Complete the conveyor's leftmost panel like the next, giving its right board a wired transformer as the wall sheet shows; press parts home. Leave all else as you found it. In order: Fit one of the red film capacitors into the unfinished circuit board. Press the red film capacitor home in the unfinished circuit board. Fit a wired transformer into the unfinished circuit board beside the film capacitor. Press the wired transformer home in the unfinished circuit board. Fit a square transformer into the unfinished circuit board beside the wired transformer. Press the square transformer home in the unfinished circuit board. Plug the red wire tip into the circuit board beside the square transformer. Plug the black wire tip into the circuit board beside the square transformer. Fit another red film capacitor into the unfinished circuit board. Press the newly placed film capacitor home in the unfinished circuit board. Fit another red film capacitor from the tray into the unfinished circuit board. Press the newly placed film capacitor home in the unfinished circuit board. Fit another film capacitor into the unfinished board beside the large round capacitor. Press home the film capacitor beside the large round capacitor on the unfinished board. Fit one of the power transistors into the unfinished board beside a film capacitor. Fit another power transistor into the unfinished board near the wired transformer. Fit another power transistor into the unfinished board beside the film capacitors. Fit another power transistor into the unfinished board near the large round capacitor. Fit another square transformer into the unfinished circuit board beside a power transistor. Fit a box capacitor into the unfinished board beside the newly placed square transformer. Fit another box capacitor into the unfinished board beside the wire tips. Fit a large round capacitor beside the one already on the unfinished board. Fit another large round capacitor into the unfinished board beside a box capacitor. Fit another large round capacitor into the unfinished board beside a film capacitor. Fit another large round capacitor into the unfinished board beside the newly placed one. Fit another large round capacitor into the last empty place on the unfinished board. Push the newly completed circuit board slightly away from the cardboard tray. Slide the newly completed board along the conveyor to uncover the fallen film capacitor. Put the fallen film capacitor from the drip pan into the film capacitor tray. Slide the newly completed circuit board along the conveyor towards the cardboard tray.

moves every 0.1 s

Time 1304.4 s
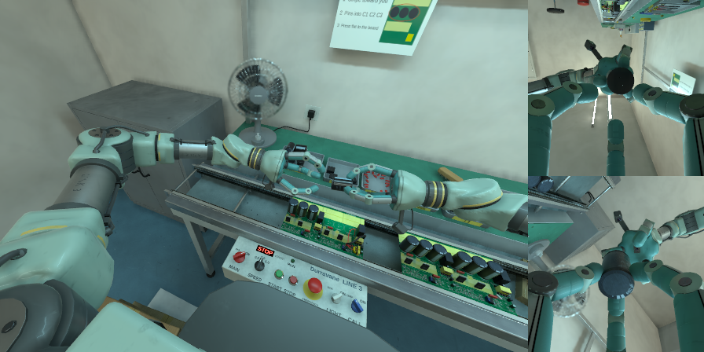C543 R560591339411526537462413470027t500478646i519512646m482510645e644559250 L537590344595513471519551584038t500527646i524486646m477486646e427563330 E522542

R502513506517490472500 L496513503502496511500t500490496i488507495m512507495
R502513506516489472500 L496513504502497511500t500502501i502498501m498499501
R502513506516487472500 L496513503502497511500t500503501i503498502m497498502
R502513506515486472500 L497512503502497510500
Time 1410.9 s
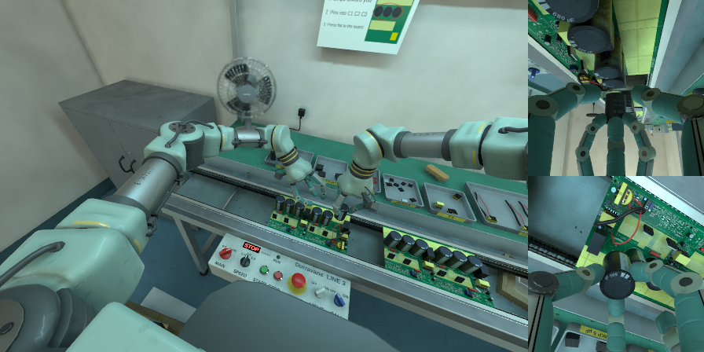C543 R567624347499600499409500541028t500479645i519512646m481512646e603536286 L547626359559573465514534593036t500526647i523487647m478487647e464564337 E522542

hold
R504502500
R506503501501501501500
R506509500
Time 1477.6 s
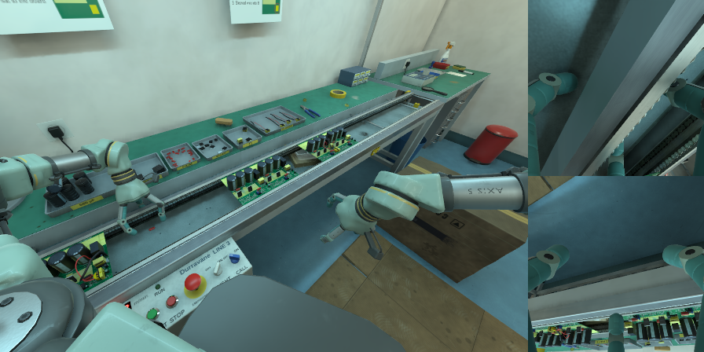C542 R556619331491592537405481525100t500442647i550529647m450529647e622538278 L407641346522593470597481515084t500550647i543475647m456475647e383560301 E522542

L500493503514500510500
L500486503511500508500
L500477503507500505500
L501470502
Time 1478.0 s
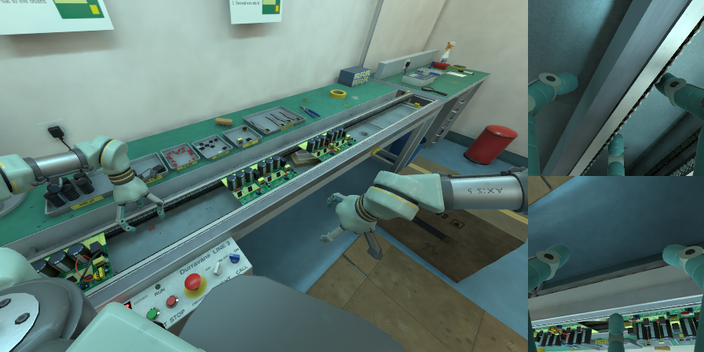C542 R556619331491592537405481525100t500442647i550529647m450529647e622538279 L406637348512598485599490513084t500550647i543475647m456475647e379558295 E522542

L502466501
L503466501500499499500t500504500i504498500m496498500
L504475501506498498500t500513500i511493500m489494500
L506484503513497496500t500521500i518489500m482490500
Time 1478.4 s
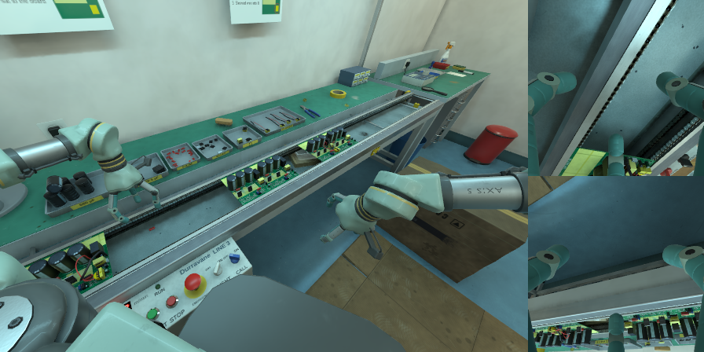C542 R556619331491592537405481525100t500442647i550529647m450529647e622538279 L406624348512598488598489514092t500554647i546473647m453473647e377556292 E522542

L507491502518496495500t500525500i523487500m478487500
L508492503520495495500t500519500i519489499m481489499
L508492503520495495500e485500458
Re486494511 L508493504520495494500t500505499i504498499e487503457
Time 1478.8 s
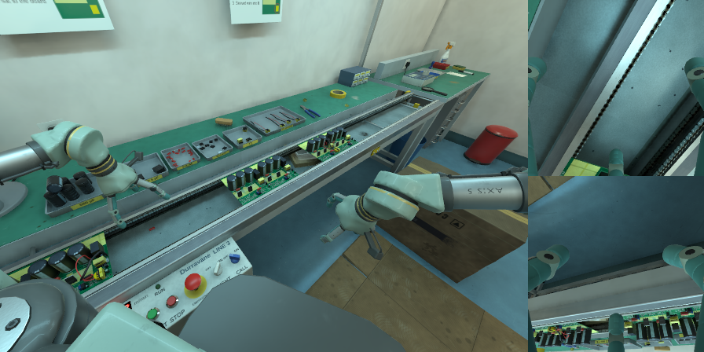C542 R556619331491592537405481524100t500442647i550529647m450529647e622538279 L408621350518597513597480516142t500580647i570459647m430459647e373554280 E522542

L508493504520496494500e490504457
L508493504520496494500t500501500e491505457
Re486494511 L508494504520496494500e492508458
L509494504520495494500
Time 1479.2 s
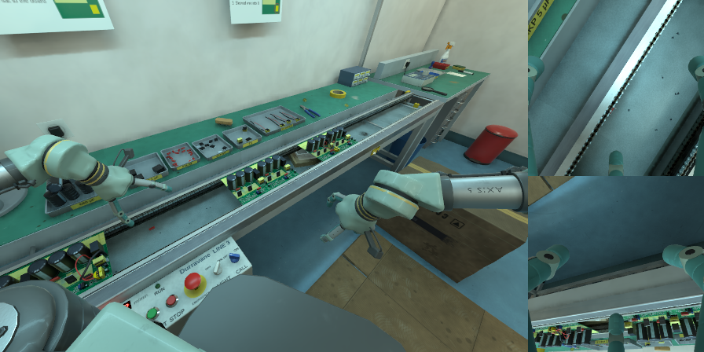C542 R556619331491592537405481525100t500442647i550529647m450529647e622538279 L410617352524589539594469515142t500582647i571459646m428459646e370556269 E522542

L510493504520495494500
L510496503519496494500
L510501502516497495500
L509507501513498496500
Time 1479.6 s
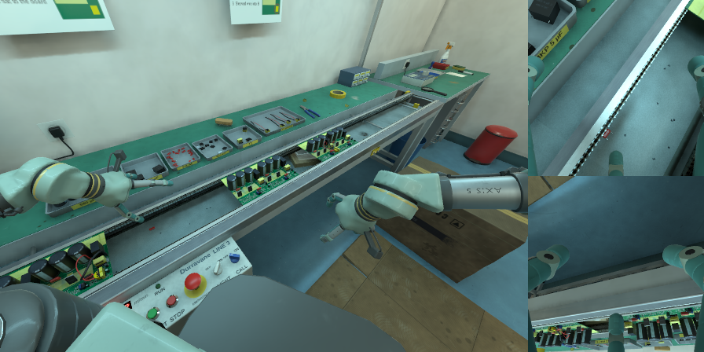C542 R556619332491592537405481525100t500442647i550529647m450529647e622538279 L412615354527575561590459511142t500582647i571459646m428459646e369560259 E522542

L509515500507499497500e500515479
L508521499e500512485
L507525498e501510491
L506525497
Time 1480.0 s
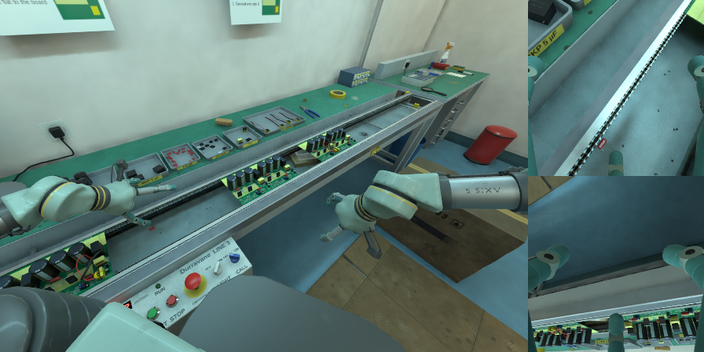C542 R556619332491592537405481525100t500442647i550529647m450529647e622538280 L414621354528570566589455509142t500582647i571459646m428459646e369565257 E522542

L506517498
hold
L505504499
hold
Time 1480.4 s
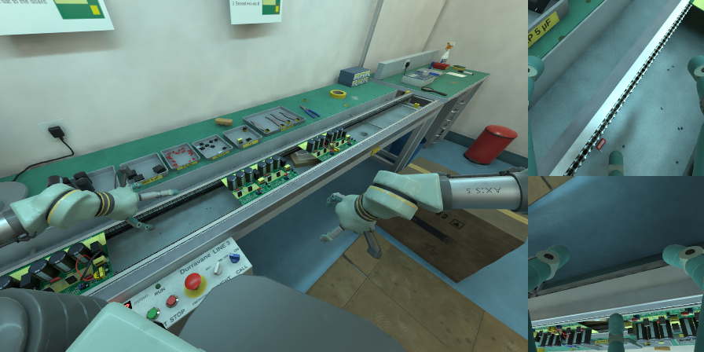C542 R556619332491592537405481525100t500442647i550529647m450529647e622538279 L414625354528570566589455509142t500582647i571459646m428459646e369566257 E522542

hold
hold
L504504502
L503506503
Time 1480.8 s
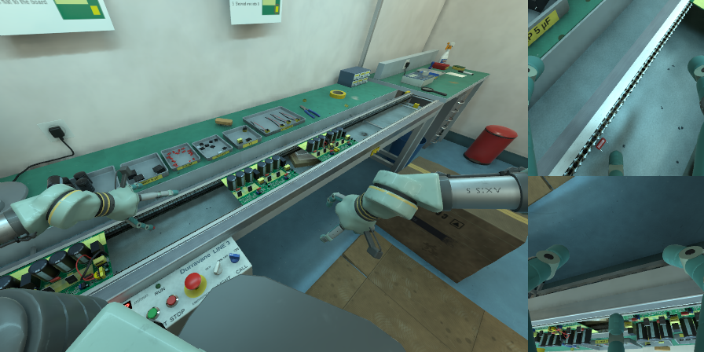C542 R556619332491592537405481525100t500442647i550529647m450529647e622538279 L414625354528570566589456509142t500582647i571459646m428459646e369566257 E522542

L502507504
L502507503
L503507503
L503507503
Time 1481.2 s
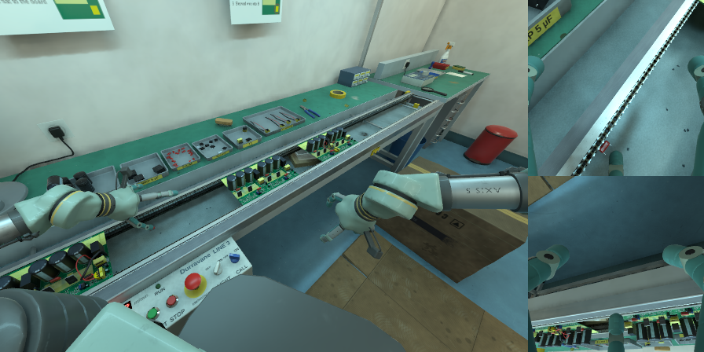C542 R556619332491592537405481525100t500442647i550529647m450529647e622538279 L413627355528570566589455509142t500582647i571459646m428459646e369566258 E522542

L502507504
L502507504
L502506504
L502506504
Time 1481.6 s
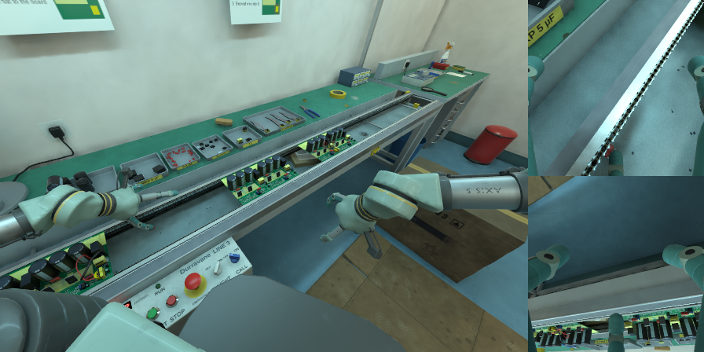C542 R556619332491592537405481525100t500442647i550529647m450529647e622538279 L412629357528570566589456509142t500582647i571459646m428459646e369566259 E522542

L502506504
L502506504
L502506503
L503505502
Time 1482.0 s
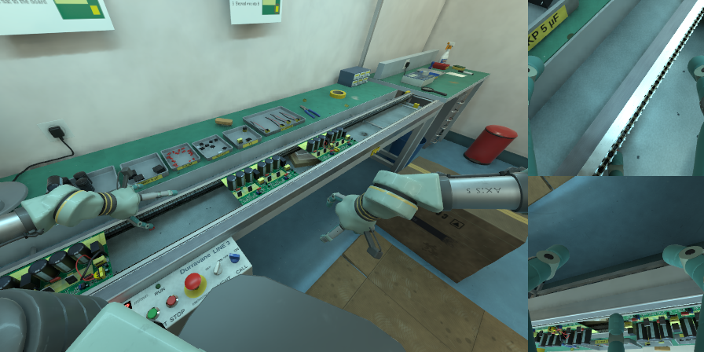C542 R556619332491592537405481525100t500442647i550529647m450529647e622538279 L411630358528570566589455509142t500582647i571459646m428459646e369566261 E522542

L505505501
L506505500
L506506500
L505506499
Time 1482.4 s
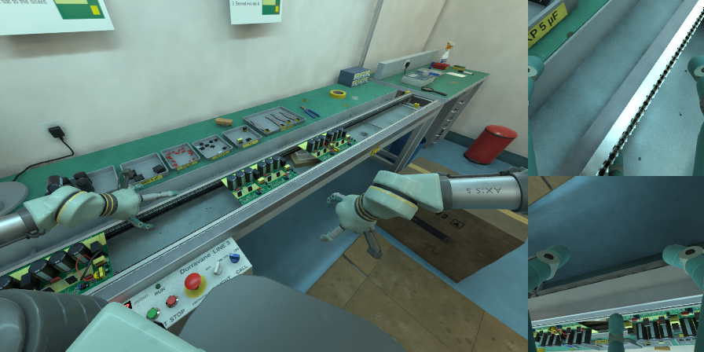C542 R556619332491592537405481525100t500442647i550529647m450529647e622538279 L411631358528570566589456509142t500582647i571459646m429459646e369566261 E522542

L505506499
L505506499
R502501501 L505503500
hold
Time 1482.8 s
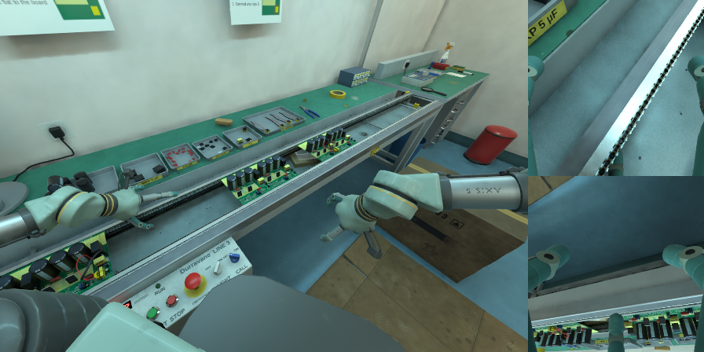C542 R556619332491592537405481525100t500442647i550529647m450529647e622538280 L410632359528570566589456509142t500582647i571459646m430460647e369566262 E522542

hold
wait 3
Lm499499500
hold
Lm499498499
